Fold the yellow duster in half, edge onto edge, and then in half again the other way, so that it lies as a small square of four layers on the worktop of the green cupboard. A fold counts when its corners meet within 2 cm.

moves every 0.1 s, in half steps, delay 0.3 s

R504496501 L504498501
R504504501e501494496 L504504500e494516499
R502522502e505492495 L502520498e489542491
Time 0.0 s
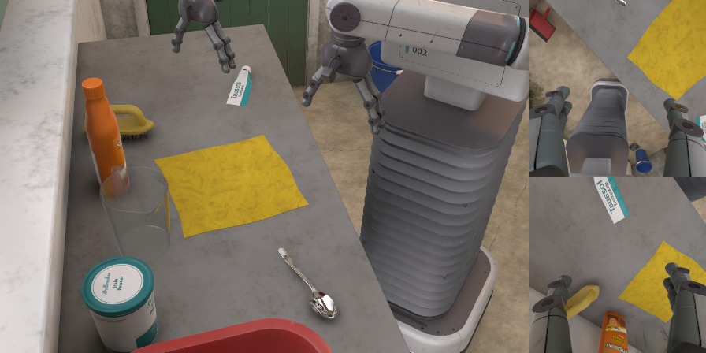C541 R466667543500600500583500445126t500425646i512574647m488574647e488621634 L537660477500600500416500555126t500575645i512426647m488426647e626615449

R502540500e509496495 L502540498502500500500e484564486
R502546498502500500500e509502493 L502548498e484570484
R502542500e511504495 L502544498e486564484
R504532503e518504496 L504534501e486560486
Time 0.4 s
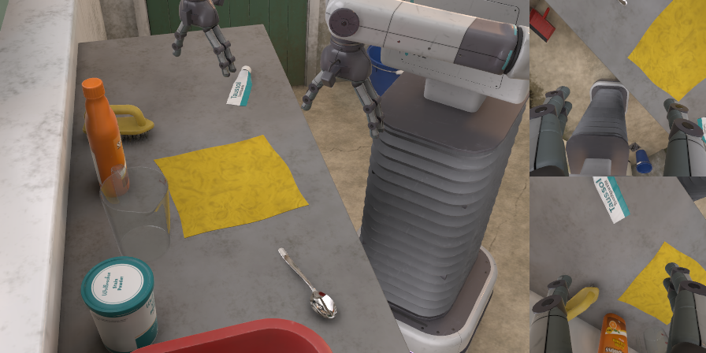C541 R466673543500600500583500445126t500425646i512574647m488574647e490620634 L537666477501600501417500555126t500575645i512426647m488426647e624623447

R505512505498500500500e522500499 L507514507498500500500e484548488
R505498505e516492498 L507496505e489526495
R504490503498500502500 L504490503498500502500
hold
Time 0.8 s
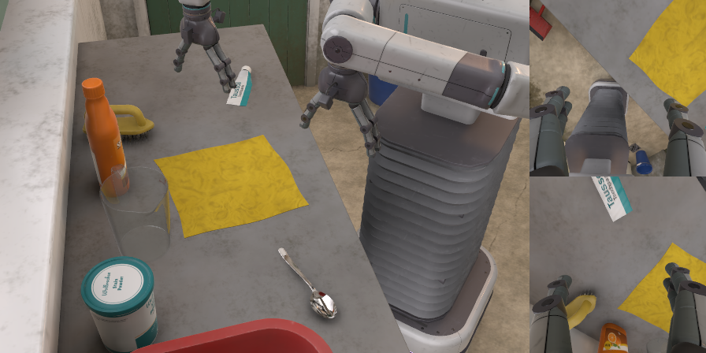C541 R465681543501600501583500445126t500425646i512574647m488574647e493620633 L537674476501600501416500555126t500575645i512426647m488426647e622635443

R504500503500500500500
L502500500
R497500492t500505500i500495500m500495500 L509500495
R487500477t500510500i500490500m500490500 L529498490e523484491
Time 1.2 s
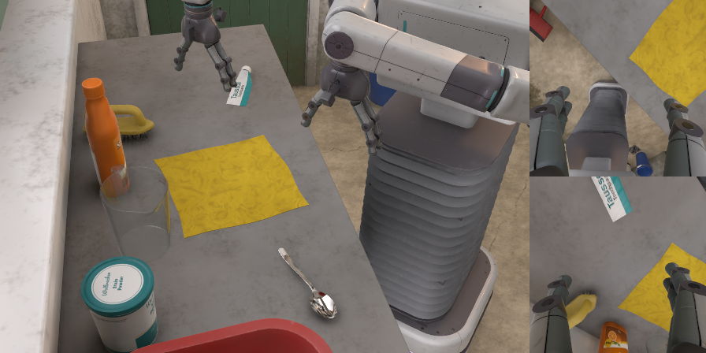C541 R466679544500600500583500445126t500425646i512574647m488574647e495619633 L537673477500600500416500555126t500575645i512426647m488426647e622635443

R477500459500498500500t500511500i500489500m500489500 L548496484e542480483
R467502444t500510499i500489499m500489499 L562496480e552490477
R459508431500496500500t500508500i500489500m500489500 L571500475
R452512421498492500500t500506500i500489500m500489500 L573498475
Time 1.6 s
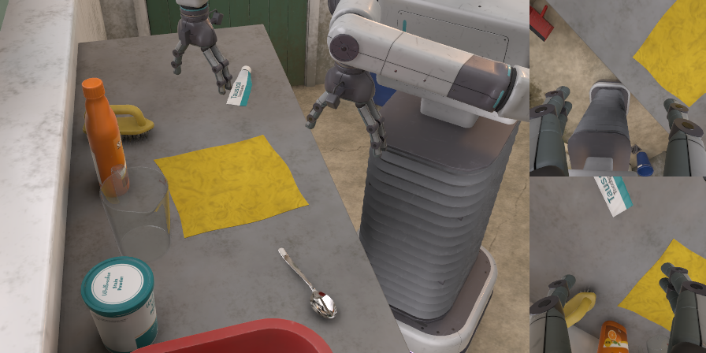C541 R463680539500600500584500445113t500434646i512564647m488564647e491619629 L542673475500600500416500555126t500575645i512426647m488426647e628633441

R449522414498488498500t500505500i500488500m500488500 L577498474
R447532414498486498500t500506500i500489500m500489500 L577496474
R452540419496486499500t500507500i500489500m500489500 L575496474
R457548431496488499500t500508500i500488500m500488500 L577496474
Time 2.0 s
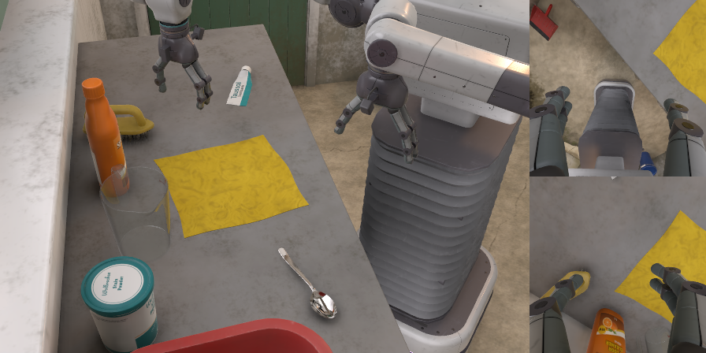C541 R452683522502600500586499450090t500443646i512550647m488550647e485613610 L557673470500600500416500555126t500575645i512426647m488426647e642634435

R467552448498488500500t500509500i500488500m500488500 L579496474
R482548468498492500500t500509500i500489500m500489500 L579496474
R492536487t500509500i500495500m500495500 L570498477
R498518498t500509500i500496500m500496500 L541498489
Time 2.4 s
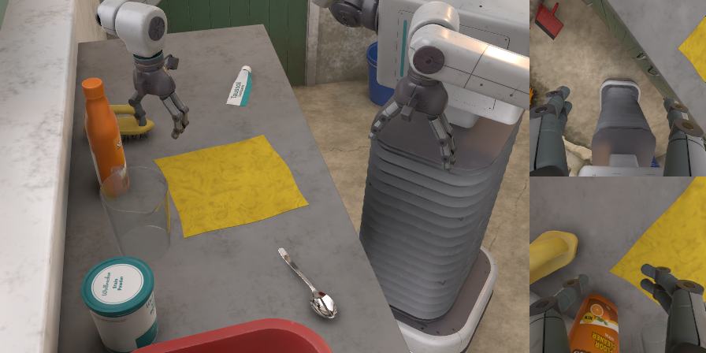C541 R443694507504600500591497458067t500452646i512536647m488536647e481614591 L573673464500600500416500555126t500575645i512426647m488426647e659637432

Rt500512500
Rt500504499i500494499m500494499
Rt500501500i500499500m500499500
Rt500503500 L502498500
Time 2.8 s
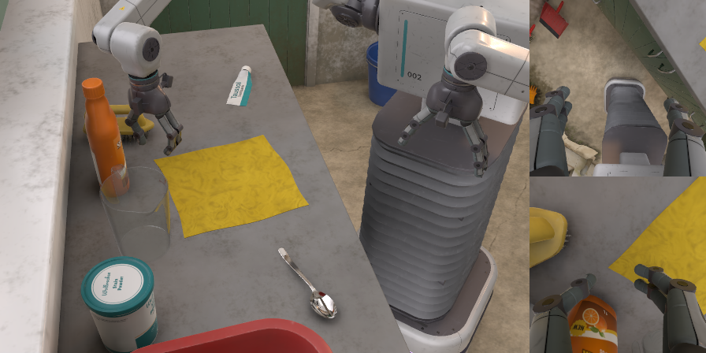C541 R442699505503600499591496459049t500464646i512530647m488530647e480616588 L582672461500600500416500555126t500575645i512426647m488426647e668638431

Rt500512497i500493498m500493498
R506492501t500501500i500501500m500501500 L506496501
R506492501t500500501 L506494501
R506492501t500497501
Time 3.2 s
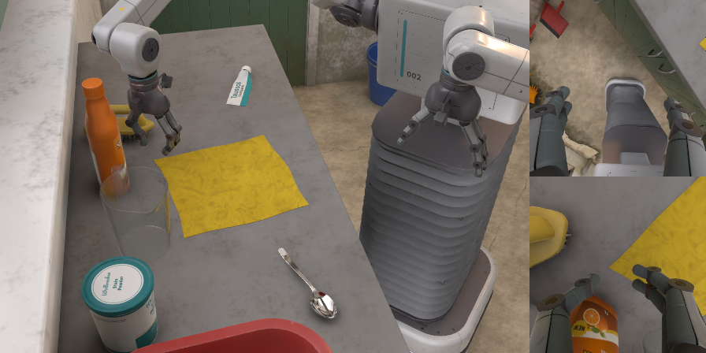C541 R441699505503600499591496459040t500470645i512527646m488527646e480616588 L582673461500600500416500555126t500575645i512426647m488426647e668638431

L504498500
hold
hold
R502516502500496500500
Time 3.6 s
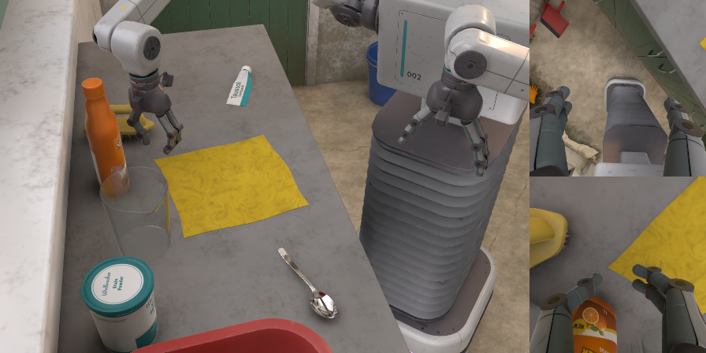C541 R442699505503600499591496459042t500470645i512529647m488529647e480616589 L582672461500600500416500555126t500575645i512426647m488426647e668638431

R502536502500492502500
R502542504500492502500
R504536501
R504524501
R504510501
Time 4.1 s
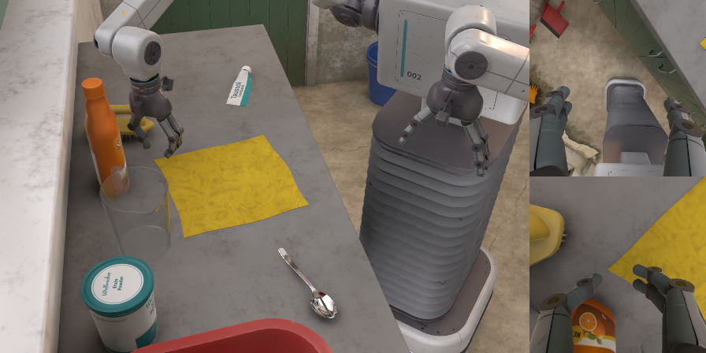C541 R442704505503600499593497463042t500470645i512529647m488529647e479618587 L582672461500600500416500555126t500575645i512426647m488426647e668638431

hold
R502500502
R502500502
hold
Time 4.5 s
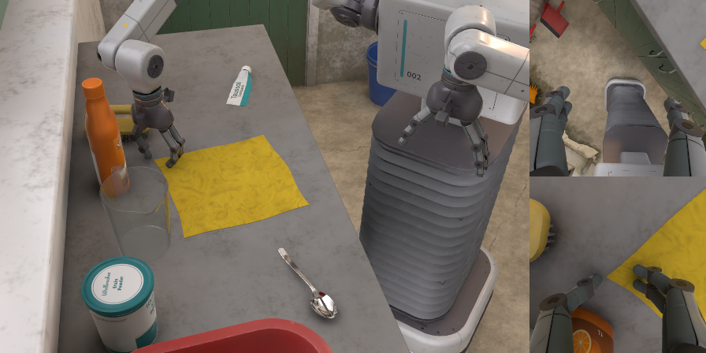C541 R442709505503600499593497464042t500470645i512529647m488529647e479619587 L582672461500600500416500555126t500575645i512426647m488426647e668638431

Rt500502501i500497500m500497500
R506500499t500504500i500495500m500495500
R508500499t500504500i500495500m500495500
R510500499t500505500i500495500m500495500
R510500499t500505500i500495500m500495500
R510500499t500505500i500495500m500495500
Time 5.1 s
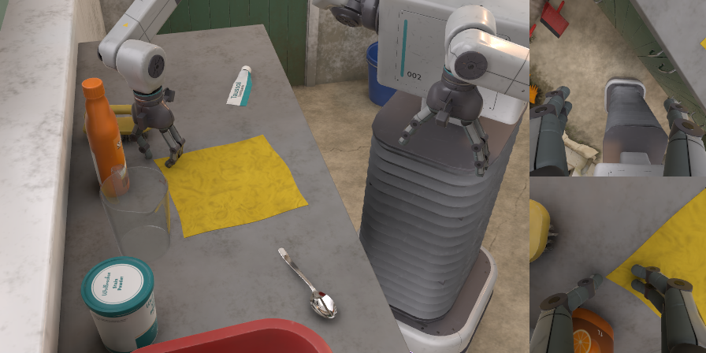C541 R442709505502600499593498464037t500471645i512525647m488525647e479618587 L582672461500600500416500555126t500575645i512426647m488426647e668638431

R510500499t500505500i500495500m500495500
R510500499t500505500i500495500m500495500
R510500499t500505500i500495500m500495500
R510500499t500505500i500495500m500495500
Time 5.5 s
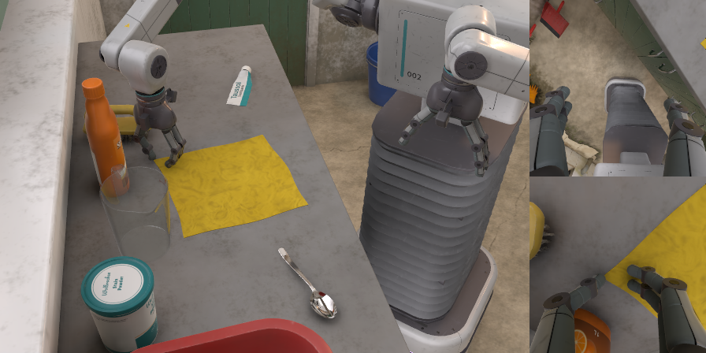C541 R444709504502600499593498464027t500475646i512520647m488520647e479618587 L582672461500600500416500555126t500575645i512426647m488426647e668638431

R510500499t500505500i500495500m500495500
R510500499t500505500i500495500m500495500
R510500499t500505500i500495500m500495500
R510500499t500505500i500495500m500495500
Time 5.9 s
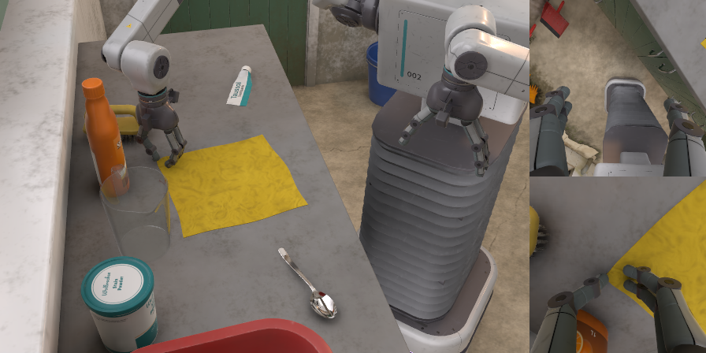C541 R445708504502600499593498463017t500480646i512514647m488514647e479618587 L582672461500600500416500555126t500575645i512426647m488426647e668638431

R510500499t500505500i500495500m500495500
R510500499t500506500i500494500m500495500
R510500499t500506500i500494500m500495500
R510500499t500506500i500494500m500495500
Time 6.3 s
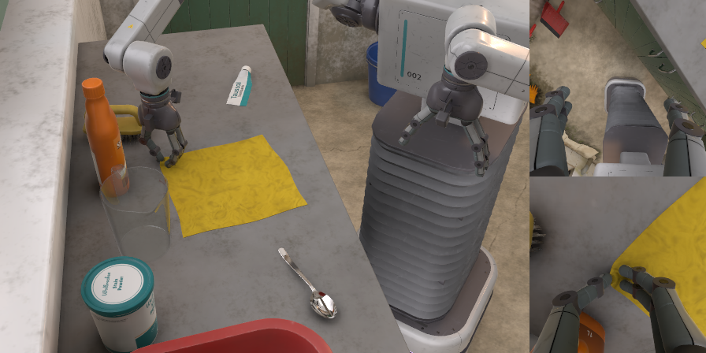C541 R446708503502600499593498464007t500485646i512508647m488508647e479617586 L582672461500600500416500555126t500575645i512426647m488426647e668638431

R508500499t500506500i500495500m500495500
R506500499t500506500
R506498499500498500500t500507499
R508490501500490498500t500505498i500497499
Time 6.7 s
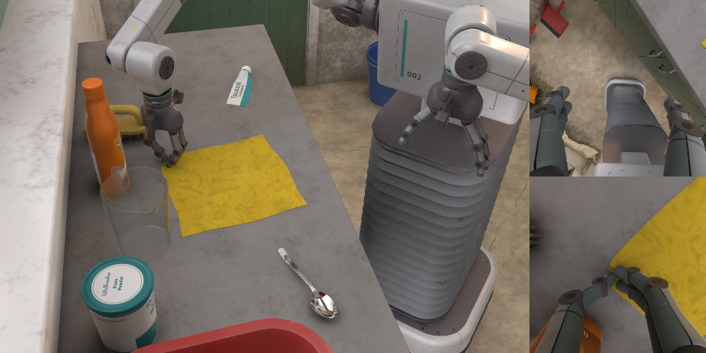C541 R447708503502600499593497464000t500490646i512502647m488503647e479617586 L582672461500600500416500555126t500575645i512426647m488426647e668638431

R510478501500482498500t500505497i500496498m500495498e498504502
R516460498500474500500t500505497e500500504
R522450497500468500500t500505498m500494498
R528448497500462500500i500498499
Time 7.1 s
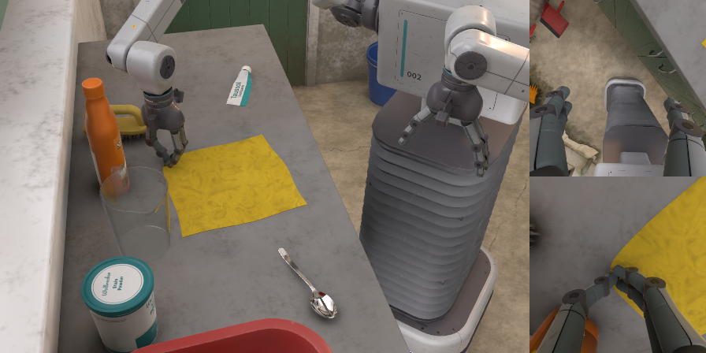C541 R448707503503600499595497470000t500491647i512501647m488504648e479617587 L582672461500600500416500555126t500575645i512426647m488426647e668638431

R532452496500462500500
R536456498500464500500
R540458499500464500500
R544462501500464500500
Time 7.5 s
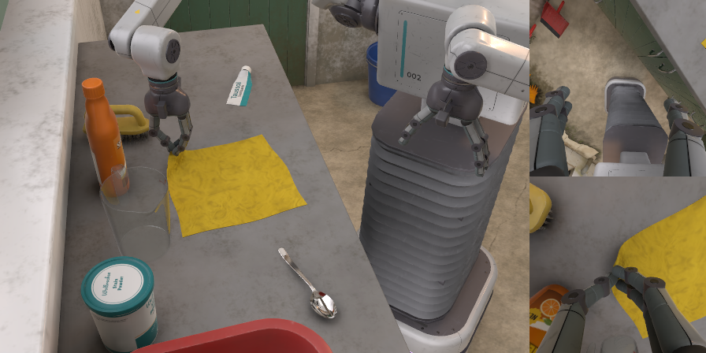C541 R453697502503600500600497496000t500491646i512500647m488504648e480615589 L582672461500600500416500555126t500575645i512426647m488426647e668638431

R547464502500462500500
R549470504500462500500
R549476508500464500500
R550480512500464500500
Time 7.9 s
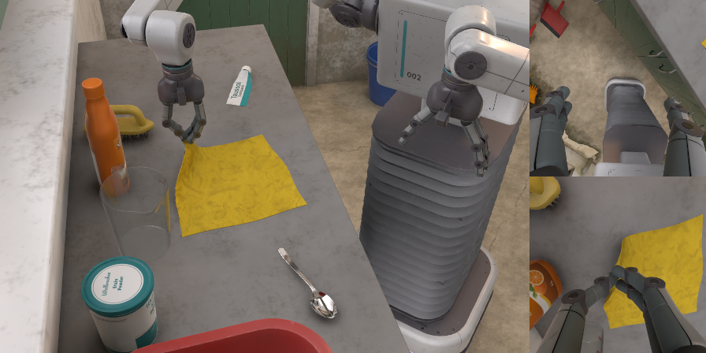C541 R462689502503600501597497524000t500491646i512500647m488504648e482612592 L582672461500600500416500555126t500575645i512426647m488426647e668638431

R550484516500464500500
R549492518502464500500
R549498522502462500500
R548502526500462498500
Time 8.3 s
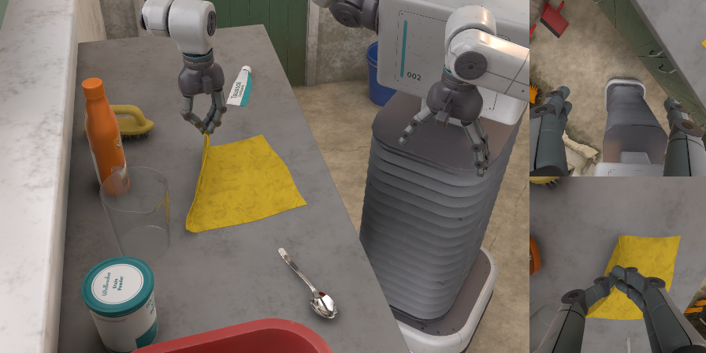C541 R472685504502600501587497549000t500491646i512500647m488503648e483611596 L582672461500600500416500555126t500575645i512426647m488426647e668638431

R546506529500464498500e493520525
R542512533500464500500
R540518533500464500500
R539524535500462500500
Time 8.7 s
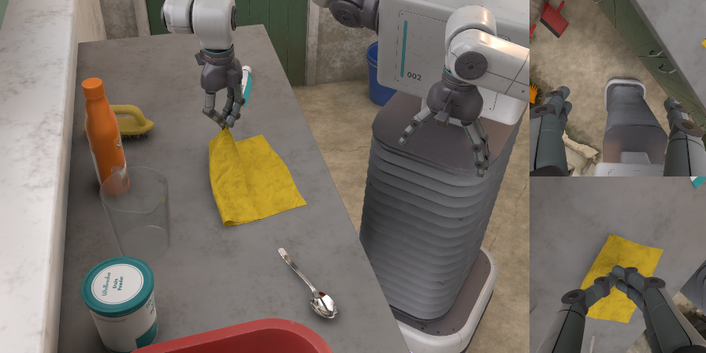C541 R482686509502600502570497571000t500492646i512500647m488503648e483614602 L582672461500600500416500555126t500575645i512426647m488426647e668638431

R532524532500464500500
R526524529500470500500
R519518522500478500500
R511508511
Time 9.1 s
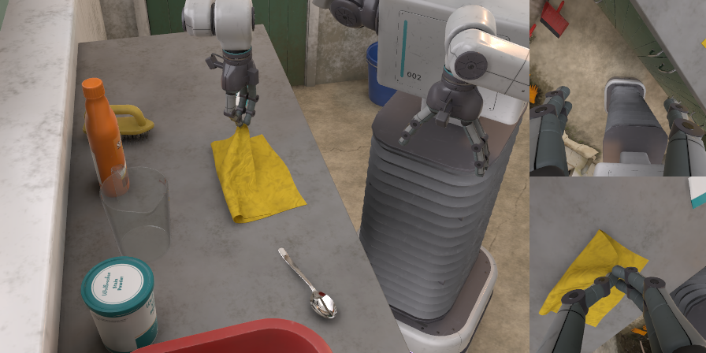C541 R489691516501600502549497587000t500492646i512500647m488503648e482619608 L582672461500600500416500555126t500575645i512426647m488426647e668638431

hold
hold
hold
hold
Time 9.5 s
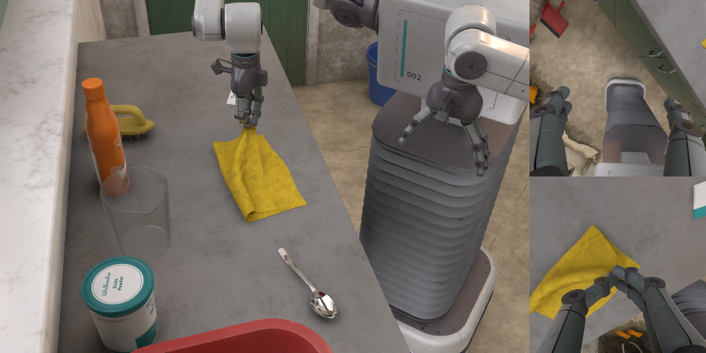C541 R492694519501600502540497592000t500492646i512500647m488503648e481622611 L582672461500600500416500555126t500575645i512426647m488426647e668638431

hold
R500498502
R500498502500498500500
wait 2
R500520502
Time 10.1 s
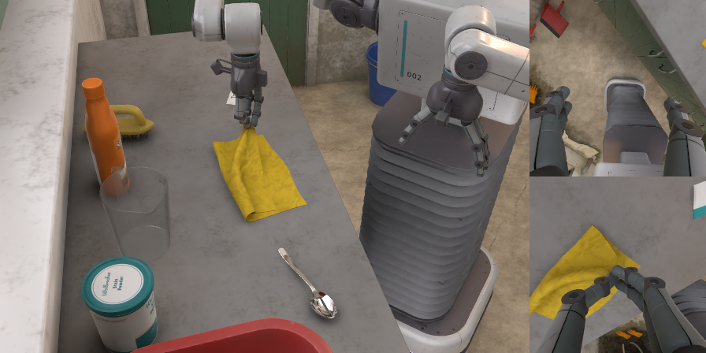C541 R491695519501600503540497592000t500492646i512500647m488503648e481622611 L582672461500600500416500555126t500575645i512426647m488426647e668638431

R497542504
R499552504500502500500
R500544502
R502526502
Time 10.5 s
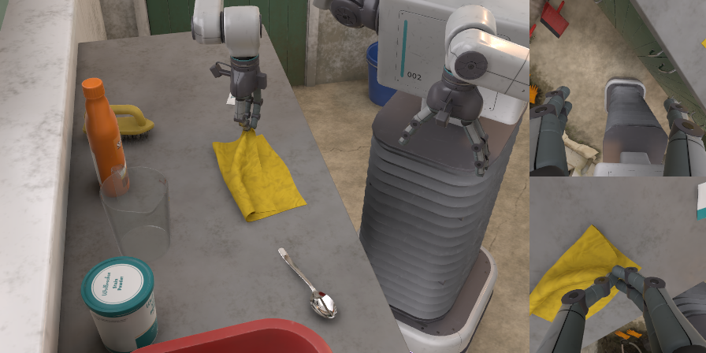C541 R491698519501600503539497592000t500492646i512500647m488503648e481622610 L582672461500600500416500555126t500575645i512426647m488426647e668638431

hold
hold
hold
R504496503t500503498i500500499m500497498
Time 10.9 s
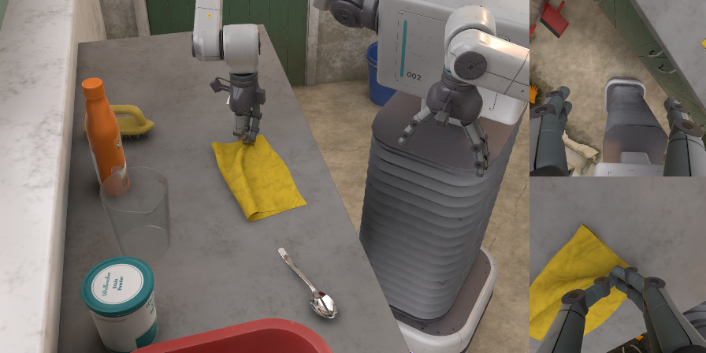C541 R490706520502600503540497592000t500492646i512500647m488503648e480624609 L582672461500600500416500555126t500575645i512426647m488426647e668638431

R504494503t500494499i500510500m500507499
R504490503t500485500i500516500m500518499
R502490504t500483500i500521500m500521499
R502498502i500517500
R502510500i500511500
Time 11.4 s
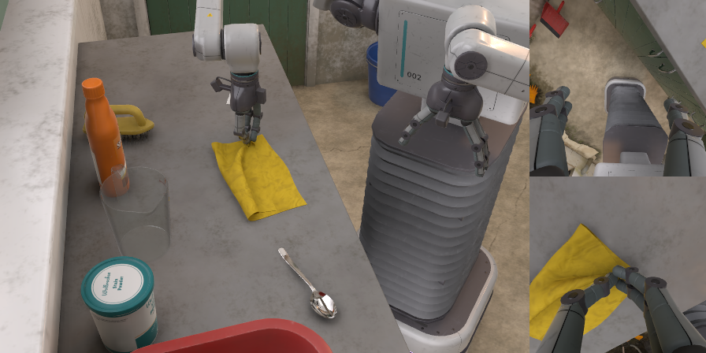C541 R491706520501600502540497592000t500491646i512502646m488504648e480624610 L582672461500600500416500555126t500575645i512426647m488426647e668638431

R502512504
R505508511
R513502525
R519498536e500534534
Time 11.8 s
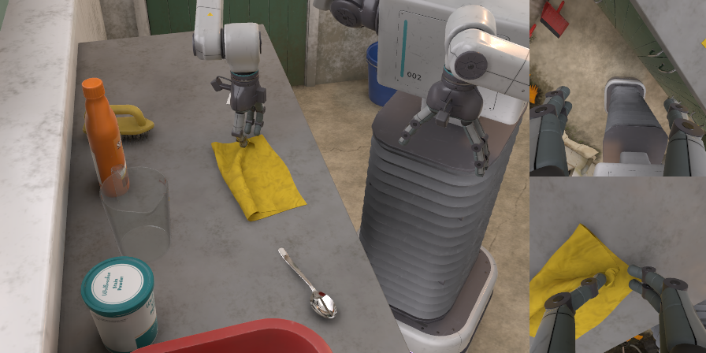C541 R491707520501600502540497592033t500474646i512524647m488524647e480625610 L582672461500600500416500555126t500575645i512426647m488426647e668638431

R522496544e501548542
R520496544e503552542
R519498540e504554536
R516500534e504560530 L502498500
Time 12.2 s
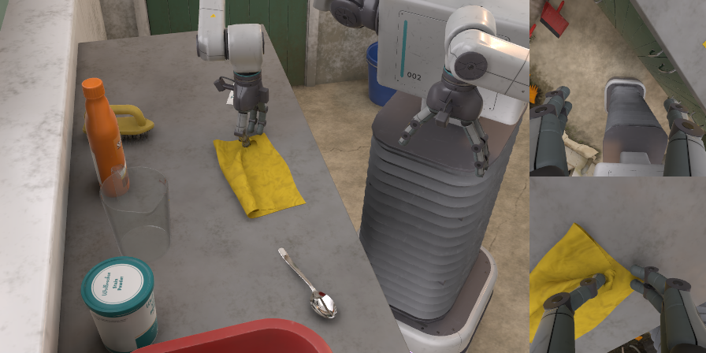C541 R493707525501600502540497592034t500474646i512525647m488525647e480633618 L582672461500600500416500555126t500575645i512426647m488426647e668638431

R511500523e502544516
R508502513e500520504
Re500498496
hold
